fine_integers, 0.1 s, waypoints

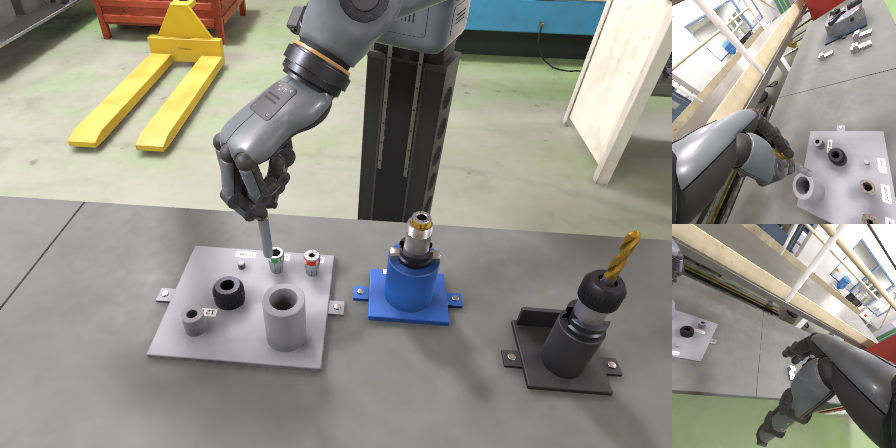R 561 -230 343, 0 0 -100, 100 0 0, 96, tips 17 -13 122, 29 106 124, 6 107 125, -18 107 121. L 699 145 206, 1 0 -100, -91 41 -1, 1, tips 17 -38 123, 24 -55 125, 6 -55 125, -13 -42 56. Base. Camera 1011 411 519, -66 -37 -65, -50 87 2
56052,-23039,34336,-22196,-22210,3,9600,1685,-1269,12194,2905,10595,12350,560,10698,12462,-1797,10678,12109,69873,14498,20575,-17078,26297,-73,132,1705,-3754,12344,2424,-5545,12476,560,-5525,12466,-1349,-4204,5630,0,0,0

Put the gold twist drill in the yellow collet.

56007,-23147,34376,-22207,-22213,2,9600,1682,-1266,12195,2905,10593,12351,560,10697,12462,-1797,10676,12109,65234,19523,22841,-16712,26712,-44,0,1805,-5354,11844,2328,-4591,12087,560,-4787,12056,-1336,-4209,5622,-4,0,-4
